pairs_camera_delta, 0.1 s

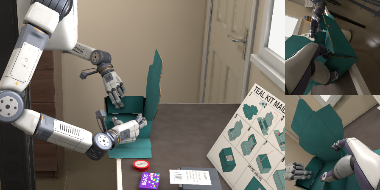R -57 89 1584, -8 -27 96, 99 -10 6, 81, tips 20 2 127, 24 97 126, 8 99 126, -10 42 59, -21 41 53. L -94 40 1814, 47 84 26, -7 -25 96, 22, tips 15 -29 123, 24 -67 125, 6 -64 125, -10 -43 56, -22 -42 51. Base. Camera 720, 3 -94 -35

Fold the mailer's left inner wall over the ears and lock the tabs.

R: position x=+1 y=+2 z=+1 rotation rx=-0.1 ry=+0.1 rz=+0.0 grip=+2 thumb thumb_x=-5 thumb_y=-2 thumb_z=-1 index index_x=+0 index_y=+1 index_z=+0 middle middle_x=-1 middle_y=+0 middle_z=+0 ring ring_x=+0 ring_y=+0 ring_z=+0 little little_x=+1 little_y=+0 little_z=+1 | L: position x=+1 y=-2 z=+1 rotation rx=-7.2 ry=+0.1 rz=-0.9 grip=-15 thumb thumb_x=+3 thumb_y=-25 thumb_z=-9 index index_x=-2 index_y=+16 index_z=-5 middle middle_x=+0 middle_y=+15 middle_z=-6 ring ring_x=+0 ring_y=+0 ring_z=+0 little little_x=+0 little_y=+0 little_z=+0 | base forward=+0 left=+0 turn_left=+0.0
